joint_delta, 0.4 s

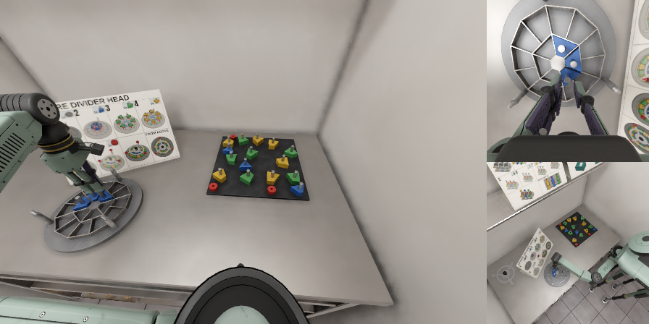R joints -93 104 83 79 79 100 88, 579 464 104, -2 3 -100, 97 25 -1, 21. Torso joints 593. Base. Camera 239 -2 507, 73 -2 -68, -2 -100 0

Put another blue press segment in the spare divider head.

R479524464642449504330500 B500500500
